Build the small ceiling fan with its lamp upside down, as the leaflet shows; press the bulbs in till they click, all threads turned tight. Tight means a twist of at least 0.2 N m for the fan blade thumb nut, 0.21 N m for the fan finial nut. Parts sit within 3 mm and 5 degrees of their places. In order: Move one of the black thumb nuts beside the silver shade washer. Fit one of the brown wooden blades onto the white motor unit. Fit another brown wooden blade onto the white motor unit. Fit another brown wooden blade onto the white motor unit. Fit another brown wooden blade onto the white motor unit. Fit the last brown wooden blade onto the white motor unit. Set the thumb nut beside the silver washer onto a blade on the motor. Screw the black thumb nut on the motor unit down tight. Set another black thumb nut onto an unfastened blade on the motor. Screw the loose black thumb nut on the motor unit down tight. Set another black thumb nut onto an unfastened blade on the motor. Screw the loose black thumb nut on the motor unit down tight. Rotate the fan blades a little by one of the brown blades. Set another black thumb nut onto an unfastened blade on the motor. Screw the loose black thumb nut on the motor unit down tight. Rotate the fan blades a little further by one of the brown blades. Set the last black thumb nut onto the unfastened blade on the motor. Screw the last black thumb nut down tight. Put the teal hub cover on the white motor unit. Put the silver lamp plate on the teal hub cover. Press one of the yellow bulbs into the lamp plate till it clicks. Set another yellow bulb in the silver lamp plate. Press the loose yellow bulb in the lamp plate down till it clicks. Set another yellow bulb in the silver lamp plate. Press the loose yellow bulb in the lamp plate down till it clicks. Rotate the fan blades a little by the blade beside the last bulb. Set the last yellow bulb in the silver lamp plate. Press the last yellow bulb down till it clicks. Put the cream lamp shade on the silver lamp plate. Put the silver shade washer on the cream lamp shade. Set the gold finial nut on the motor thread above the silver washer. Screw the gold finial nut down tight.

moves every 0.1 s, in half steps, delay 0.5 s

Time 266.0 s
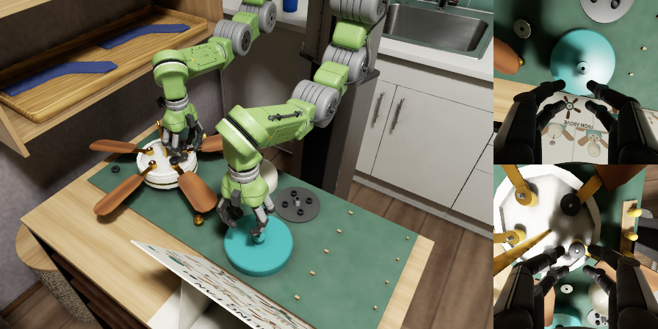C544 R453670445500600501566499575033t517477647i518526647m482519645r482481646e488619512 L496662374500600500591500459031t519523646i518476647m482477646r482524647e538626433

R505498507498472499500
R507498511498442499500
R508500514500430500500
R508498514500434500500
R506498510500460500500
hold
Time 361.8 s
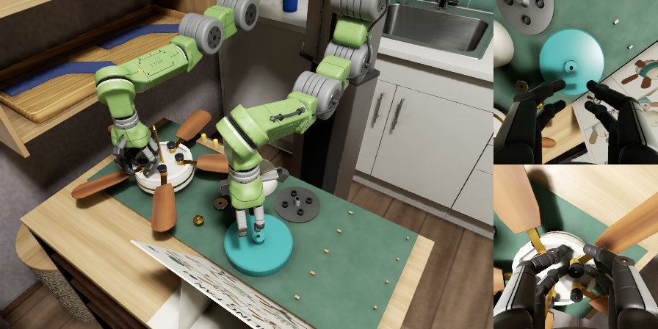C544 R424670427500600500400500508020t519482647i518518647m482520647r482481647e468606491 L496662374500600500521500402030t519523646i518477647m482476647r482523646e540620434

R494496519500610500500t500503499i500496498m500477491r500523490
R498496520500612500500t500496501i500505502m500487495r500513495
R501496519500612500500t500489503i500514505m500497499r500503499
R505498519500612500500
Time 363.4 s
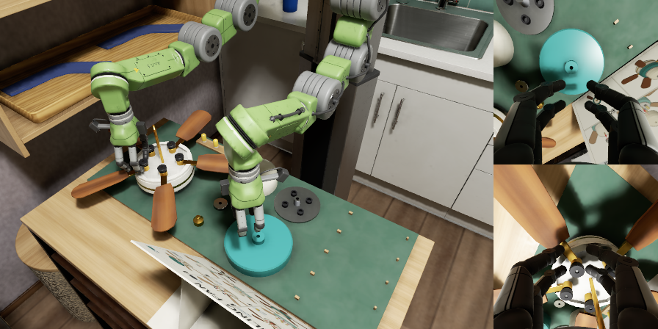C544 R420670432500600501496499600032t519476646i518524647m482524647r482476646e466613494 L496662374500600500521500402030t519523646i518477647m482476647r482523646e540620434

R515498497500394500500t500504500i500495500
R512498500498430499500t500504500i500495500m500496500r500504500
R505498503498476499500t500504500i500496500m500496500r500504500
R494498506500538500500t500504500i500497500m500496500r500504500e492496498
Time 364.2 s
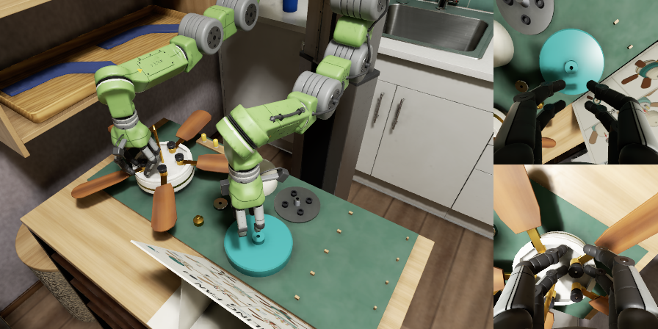C544 R424670427500600500400500508022t519481646i518518647m482520646r482480646e468606491 L496662374500600500521500402030t519523646i518477647m482476647r482523646e540620434

R492496518500612500500t500492504i500513505m500498501r500501501
R498496520500612500500t500491504i500515506
R501496519500612500500m500497501
R505498519502612501500r500502501
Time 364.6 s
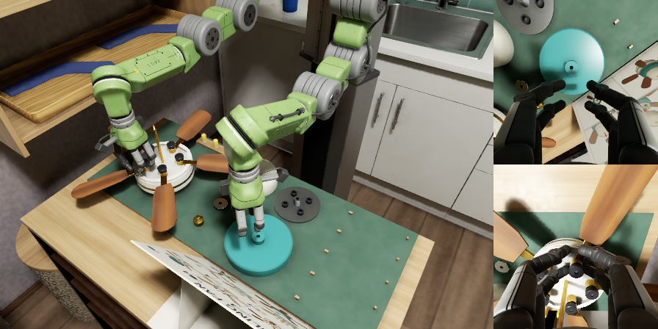C544 R422670428500600500423500564001t519489644i518507643m482518646r482483646e466607492 L496662374500600500521500402030t519523646i518477647m482476647r482523646e539621434

R506500517502604501500t500495500i500506501m500498499r500498500
R506500513500570500500t500492501i500508501m500503499r500493500
R503500506500524500500t500493500i500507500r500492499
R499500497500464500500m500503498r500495499
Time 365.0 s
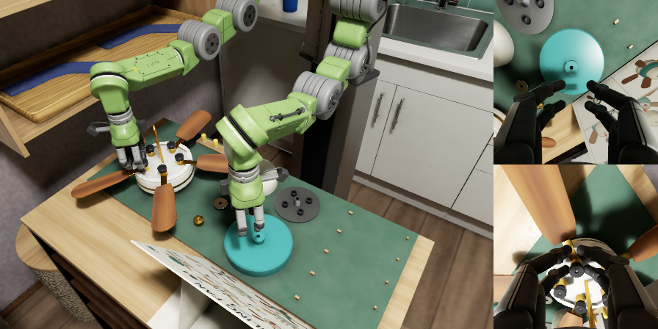C544 R420670432501600500496500600011t519486646i518512645m482520647r482482647e466612494 L496662374500600500521500402030t519523646i518477647m482476647r482523646e540621434

R497500489500414500500m500502500
R498498487500392500500
R501498487500388500500m500501500
R505498487500388500500
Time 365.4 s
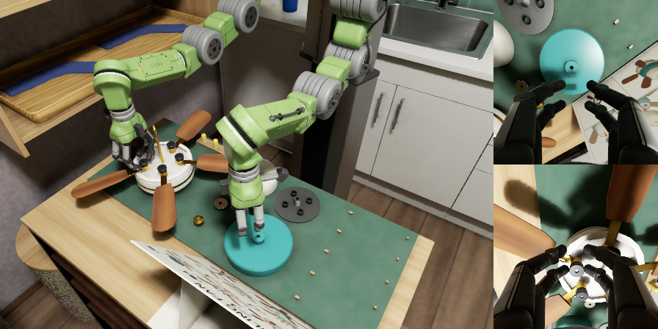C544 R421670434500600500554500584027t519478647i518521647m482521647r482479647e467616496 L496662374500600500521500402030t519523646i518477647m482476647r482523646e539621434

R507498488500388500500
R510498490498388499500
R514496492498390499500t500502500i500498500m500498500r500502500
R516498496498390499500t500504500i500496500m500496500r500504500
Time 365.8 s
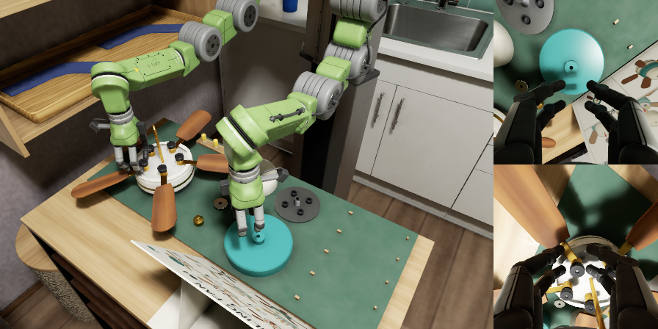C544 R420670432500600500496500600032t519476646i518524646m482524647r482476646e466613494 L496662374500600500521500402030t519523646i518477647m482476647r482523646e539621434

R514498499499396502500t500504500i500496500m500496500
R511498501499430502500t500504500i500496500m500496500r500504500
R505498503500476500500t500504500i500496500m500496500r500504500
R497498505500536500500t500504500i500496500m500496500r500504500
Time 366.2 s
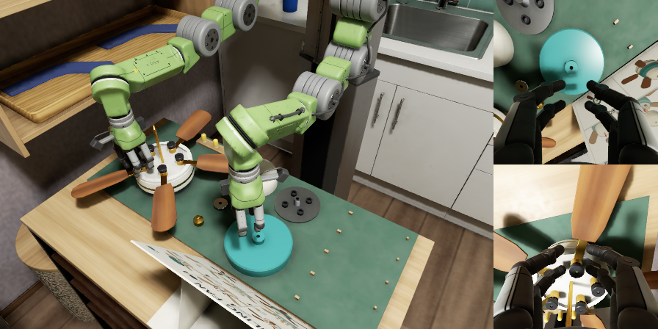C544 R422670428500600500423500564032t519476646i518524646m482524646r482476646e466608492 L496662374500600500521500402030t519523646i518477647m482476647r482523646e540621434

R489498507500586500500i500496499m500496499r500504499
R485498510498608499500t500510496i500484493m500482493r500517493
R488498514500612500500t500520490i500471484m500468483r500530484
R490498517500612500500t500521488i500470482m500464479r500535480
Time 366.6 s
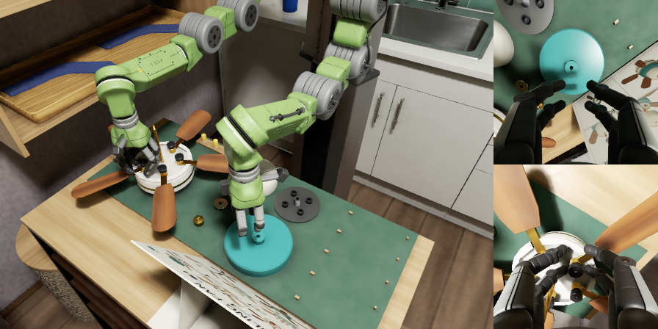C544 R424670427500600500400500508023t519481646i518520646m482520646r482480646e468606492 L496662374500600500521500402030t519523646i518477647m482476647r482523646e540621434

R492498518500612500500t500511494i500484491m500468483r500530484
R498496520500612500500t500504497i500493497m500476489r500522490
R502496520500612500500t500497501i500502502m500485495r500513496
R505496519500612500500t500491503i500512505m500495499r500503499
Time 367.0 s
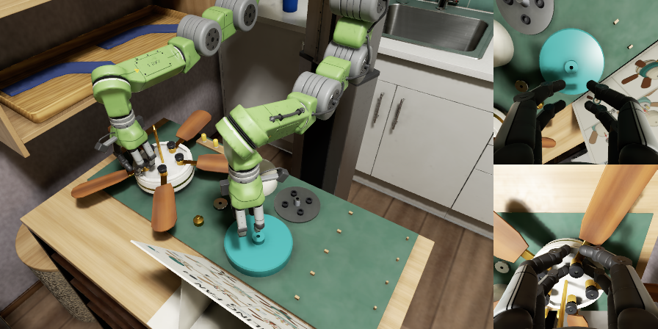C544 R421670428500600500423500564004t519489644i518509643m482518646r482483646e466607492 L496662374500600500521500402030t519523646i518477647m482476647r482523646e539621434

R507496516500604500500t500490503i500514505m500497499r500501500
R507498511500570500500t500491502i500513504m500499499r500499500
R506498506500532500500t500493502i500511503m500502500r500496501
Rt500493501i500509501m500504500r500494500
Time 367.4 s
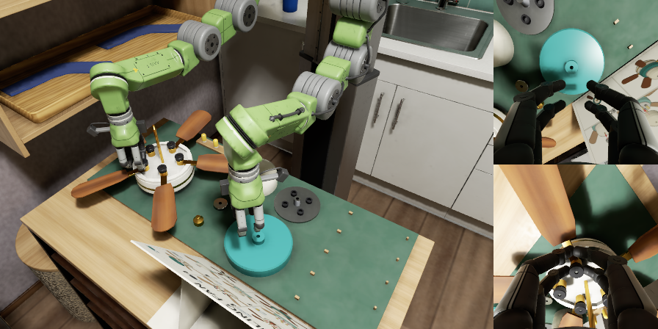C544 R420670432500600500496500600000t519492642i518503640m482518646r482484645e466612494 L496662374500600500521500402030t519523646i518477647m482476647r482523646e540621434

Ri500506501m500504500r500495500
Rm500503500
Rt499500500
Rt500501500
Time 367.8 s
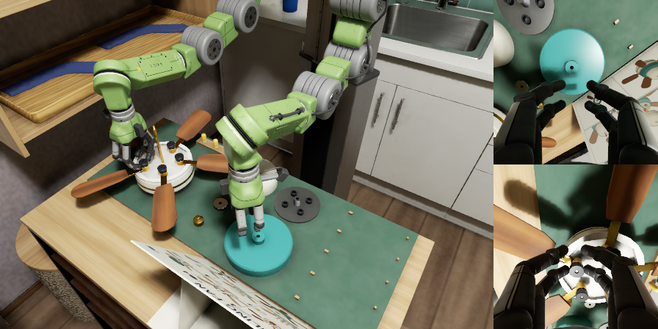C544 R421670435500600500555500584020t519481645i518517645m482520646r482482646e467617496 L496662374500600500521500402030t519523646i518477647m482476647r482523646e539621434

hold
hold
R500498504
hold
hold
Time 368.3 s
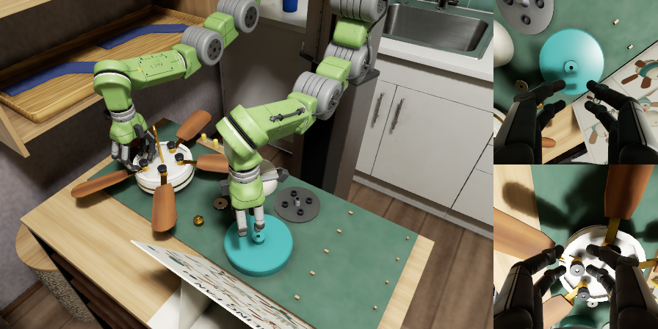C544 R421670434500600500556500583032t518476646i518524647m482524647r482476646e467617496 L496662374500600500521500402030t519523646i518477647m482476647r482523646e540621434

hold
R499498497500454500500
R496498491500408500500
R498498487500390500500
R501498487500388500500
R505498487498388499500
R508498486498390499500
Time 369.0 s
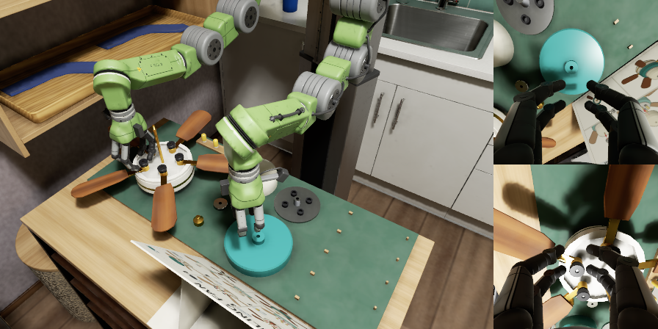C544 R421670434500600500553500585032t519476646i518524647m482524647r482476646e467617496 L496662374500600500521500402030t519523646i518477647m482476647r482523646e539621434

R512498491499390502500
R513496494499388502500t500502500i500497500m500497500r500502500
R516498496498388499500t500504500i500495500m500495500r500504500
R515498497498396499500i500495500
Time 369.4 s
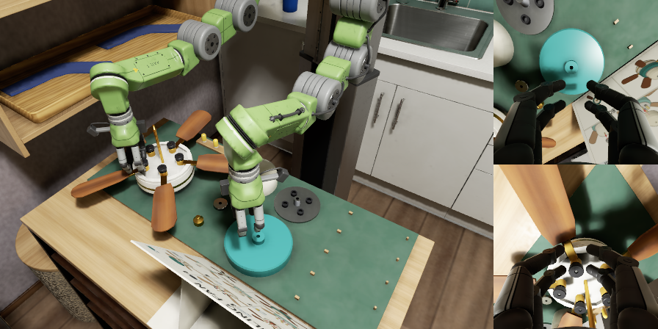C544 R420670431500600501475499597032t519476646i518524647m482524647r482476646e466611493 L496662374500600500521500402030t519523646i518477647m482476647r482523646e539621434

R511500501500430500500t500504500i500495500m500495500r500504500
R505500503500476500500t500504500i500496500m500495500r500504500
R495498504500536500500t499500500i500499500m500499500r500501500
R488498509500586500500t500506498i500489496m500488496r500511496
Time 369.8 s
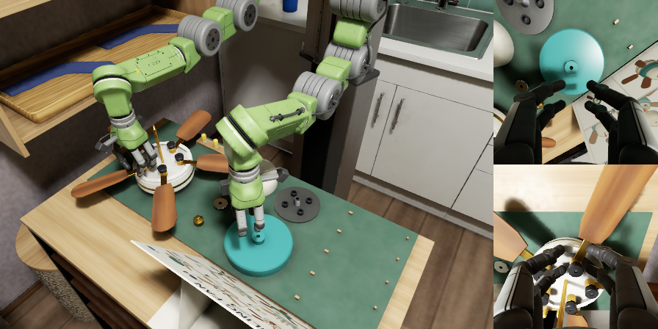C544 R422670428500600500412500547029t519477646i518523647m482523647r482477646e467608492 L496662374500600500521500402030t519523646i518477647m482476647r482523646e540621434

R486498513500608500500t500516492i500475487m500473487r500526488
R488498514500612500500t500526487i500464478m500461477r500538478
R489496515500612500500t500520489m500461476r500539477
R492496518499612502500t500513493i500482489m500465480r500534481
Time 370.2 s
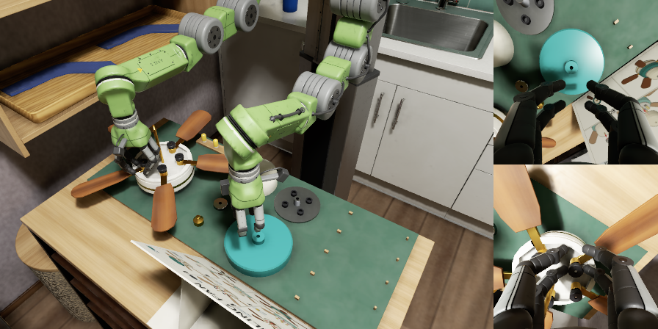C544 R424670427500600500401500512019t519483646i518517647m482519647r482480647e468606492 L496662374500600500521500402030t519523646i518477647m482476647r482523646e539621434

R496496519499612502500t500506496i500491495m500474487r500525488
R500496521500612500500t500499500i500500501m500483493r500516494
R502496520500612500500t500492502i500510504m500492497r500506498
R506496517500604500500t500490503i500514505m500498499r500501499
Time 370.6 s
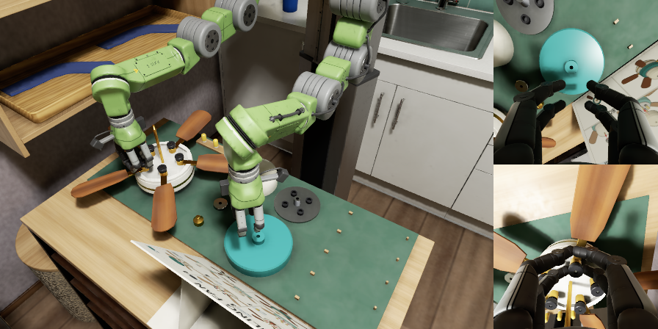C544 R421670429501600500438500578000t518492642i518502640m482517646r482483645e466609492 L496662374500600500521500402030t519523646i518477647m482476647r482523646e539621434

R505498512500570500500t500490503i500514505m500499500r500499500
R503498506501524498500t500492502i500513503m500502500r500496500
R499498497501464498500t500493501i500511502m500505500r500495501
R497498489500414500500t500496501r500495501
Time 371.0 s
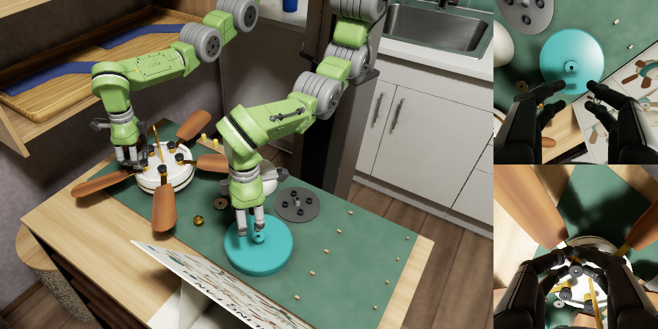C544 R420670433500600500516500599000t518490642i518503641m482517646r482483646e466614495 L496662374500600500521500402030t519523646i518477647m482476647r482523646e540621434

R498500487500392500500
R501498487500390500500
R505498487498390499500t500501500i500499500
R507496488497388501500i500499500
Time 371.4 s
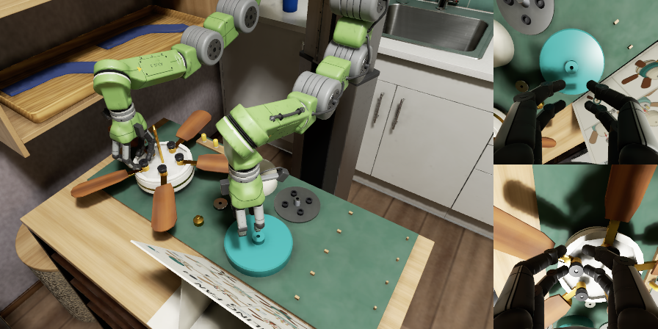C544 R421670434500600500551500586025t518478646i518519646m482520646r482480646e467617496 L496662374500600500521500402030t519523646i518477647m482476647r482523646e540621434

R510498490497388501500
R514498492500388500500t500502500i500498500m500498500r500503500
R516498496500388500500t500505500i500495500m500496500r500505500
R515498497498396499500m500496500r500505500
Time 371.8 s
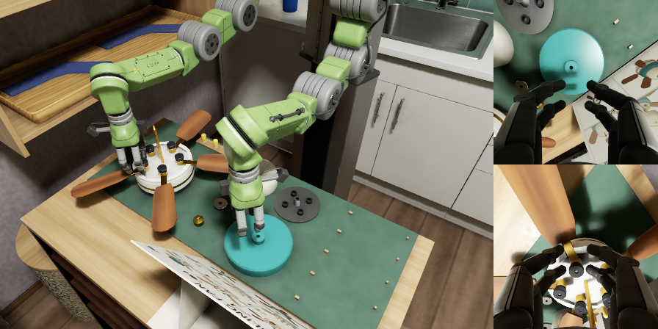C544 R420670431500600501476499597033t518475647i518525647m482524646r482476647e466612493 L496662374500600500521500402030t519523646i518477647m482476647r482523646e539621434

R511498501498432499500t500505500i500495500m500496500r500505500
R504498505500476500500t500504500i500496500m500496500r500504500
R496500507500536500500t500502499i500496499m500497499r500505498
R489498507500586500500t500510495i500484493m500483493r500519492
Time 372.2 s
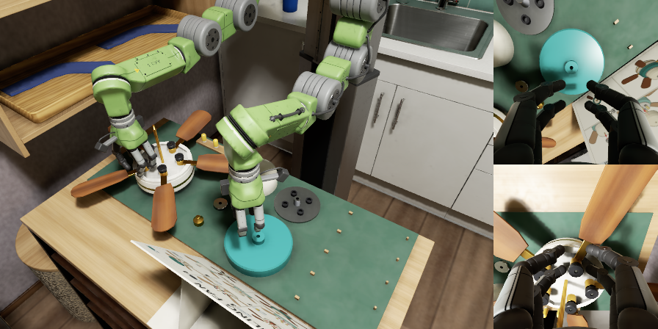C544 R422670428500600501412500547030t518477646i518523647m482523646r482477647e466608492 L496662374500600500521500402030t519523646i518477647m482476647r482523646e540621434

R484498512500608500500t500519491i500472485m500470485r500531484
R486498513500610500500t500524487i500467479m500462478r500539477
R488496516500612500500t500517491i500477485
R492496518500612500500t500510495i500486492m500470485r500531484
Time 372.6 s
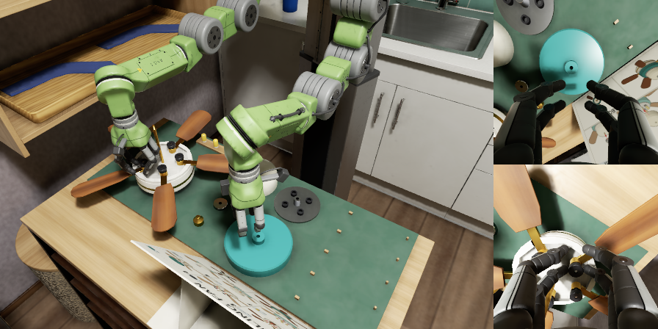C544 R424670427500600500401500512018t518483646i518517647m482520647r482481647e468606492 L496662374500600500521500402030t519523646i518477647m482476647r482523646e540621434

R495496520502612501500t500503498i500495498m500479491r500522490
R500496521502612501500t500489504i500515507m500499501r500500501
R502496520500610500500m500498501
R505498519500604500500t500487503i500517505m500502501r500496501
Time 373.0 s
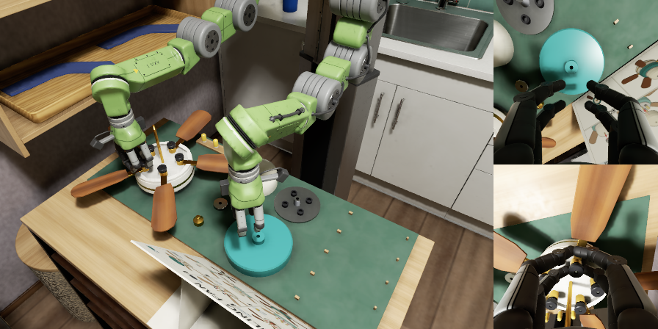C544 R421670429501600500438500578000t518493642i518503640m482517645r482484646e466609492 L496662374500600500521500402030t519523646i518477647m482476647r482523646e539621434

R506500513500570500500t500489501i500513501m500505500r500492500
R503500506500524500500t500493501m500506500r500492500
R499498497500464500500r500496500
R496498491500414500500m500501500
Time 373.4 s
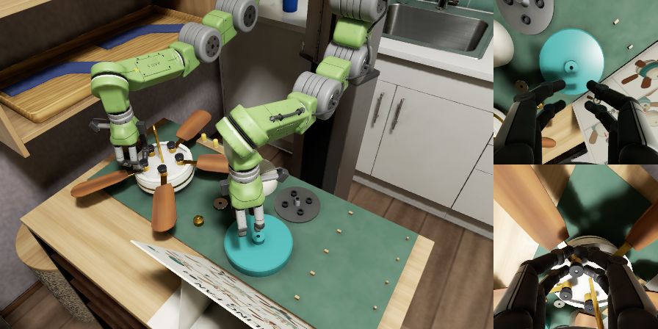C544 R420670433500600500516500599005t518488644i518509644m482519647r482483646e466614494 L496662374500600500521500402030t519523646i518477647m482476647r482523646e540621434

R499498486500392500500i500500501r500501500
R502498485500388500500t500501500
R505498487500390500500
R509498489499390502500i500499500
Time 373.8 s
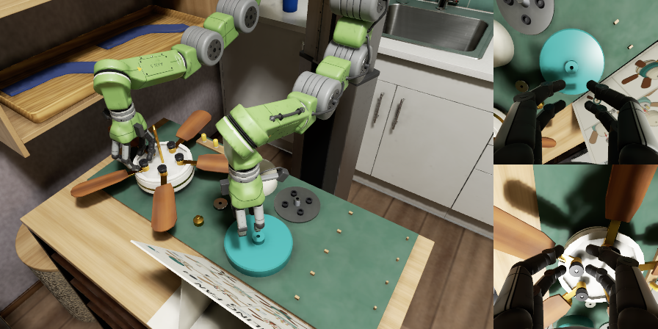C544 R420670434500600500551500586033t518475646i518524646m482524647r482475647e467617496 L496662374500600500521500402030t519523646i518477647m482476647r482523646e539621434

R510498490497388501500
R513498494498388499500t500503500i500496500m500496500r500504500
R515496495500388500500t500505500i500494500m500494500r500506500
R515498497500396500500t500505500i500494500m500494500
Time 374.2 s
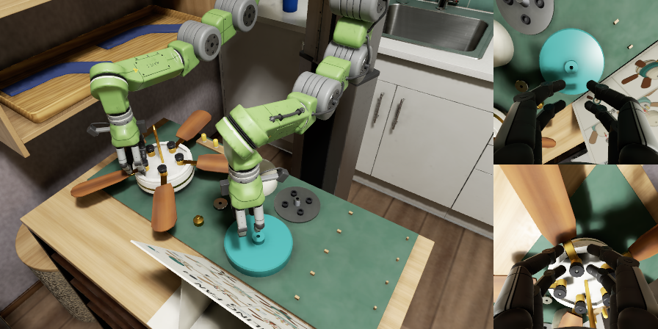C544 R420670431501600500475500597034t518475647i518525647m482525647r482476647e466612493 L496662374500600500521500402030t519523646i518477647m482476647r482523646e539621434

R512498500500432500500t500505500i500494500m500494500r500505500e504482498 Le498502496
R505498503500476500500t500504499i500493498m500493498r500507498
R496498507500536500500t500513495i500481492m500480492r500520492
R488500509498586499500t500520490i500471484m500468483r500532483
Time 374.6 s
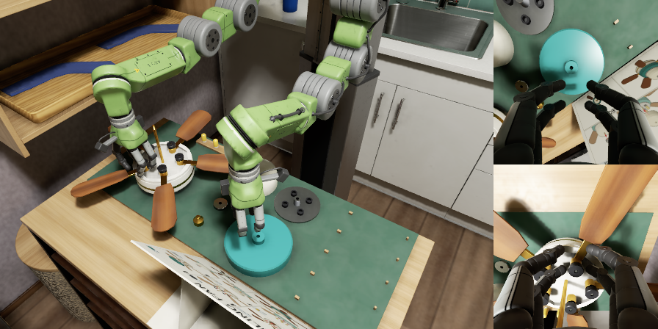C544 R422670428500600500417500556031t518476647i518524647m482524647r482476647e466608492 L496662374500600500521500402030t519523646i518477647m482476647r482523646e540621434

R484498512500608500500i500477487
R488496514500612500500t500492504i500512506m500498500r500501501
R490496517499612502500t500491504i500514506
R494496519499612502500
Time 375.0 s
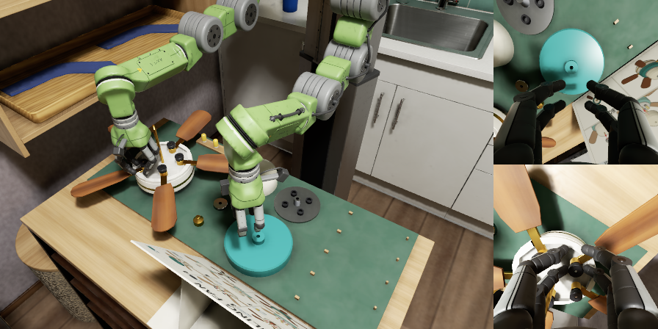C544 R424670427500600501401500512015t518484646i518515646m482519647r482482647e468605491 L496662374500600500522500402030t519523646i518477647m482476647r482523646e539621434

R498498520500610500500r500503499
R501500519501610498500m500496499r500504499
R502500520501612498500i500500501m500495498r500505498
R505500519500606500500t500497500i500503500m500498498r500501498
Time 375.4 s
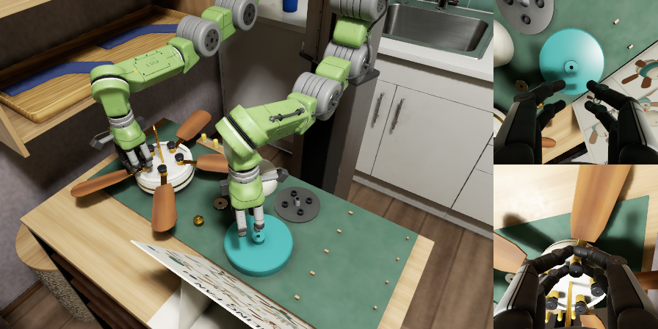C544 R421670429501600500430500572000t518491643i518504641m482518647r482483646e466608492 L496662374500600500521500402030t519523646i518477647m482476647r482523646e539621434

R505498512502570501500t500492500i500507500m500503498r500496498
R503498506500532500500i500507500m500504499r500495499
Rt500496500m500504499r500495500
Rm500503500
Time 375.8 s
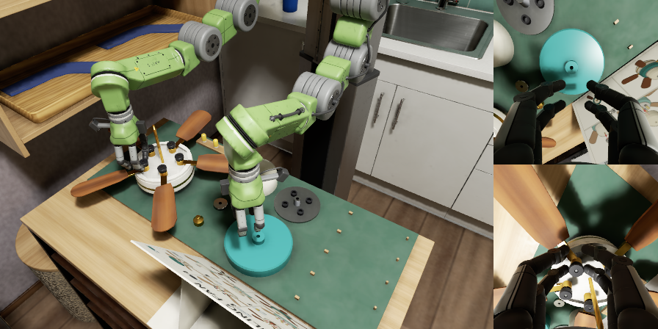C544 R420670433501600500516500599017t518484646i518516646m482520648r482481648e466613495 L496662374500600500521500402030t519523646i518477647m482476647r482523646e539621434

hold
Rm500501501
R501498503500494500500
R499498497500460500500
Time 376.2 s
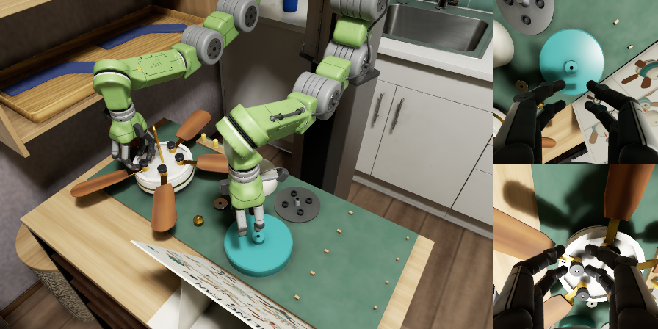C544 R421670434500600500556500583028t518477646i518522647m482522646r482479646e467616496 L496662374500600500521500402030t519523646i518477647m482476647r482523646e539621434

R498498492500424500500
R497498489500406500500
R500498488500402500500t500502500i500497500m500497500r500502500
R503498490500402500500t500504500i500495500m500495500r500504500
R505496491497408501500t500504500i500495500m500495500
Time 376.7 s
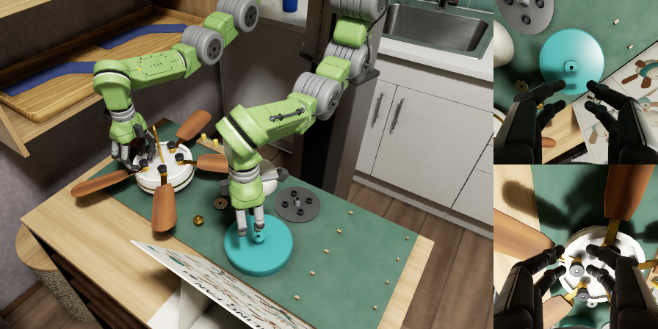C544 R421670434500600500555500583031t518476646i518523647m482525646r482476646e467616496 L496662374500600500521500402030t519523646i518477647m482476647r482523646e539621434

R505498496497438501500t500504500i500495500m500495500r500504500
R503498499500478500500t500504500m500495500r500504500
R498498508500532500500m500499500r500504501
R497498514500576500500t500505498i500490496m500489496r500509497
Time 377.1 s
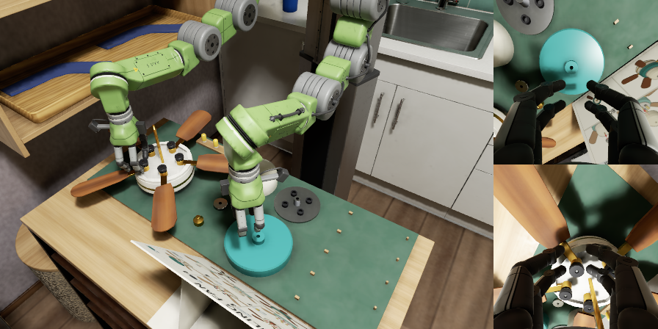C544 R420670432501600501495499600030t518477646i518523647m482524647r482476646e466612494 L496662374500600500521500402030t519523646i518477647m482476647r482523646e539621434

R499500518500594500500t500515493i500476488m500474488r500523489
R501500519500598500500t500522488i500467480m500463479r500534480
R503498518500598500500t500516492i500477487m500466482r500531483
R506496517500592500500t500511495i500485492m500468484r500529485
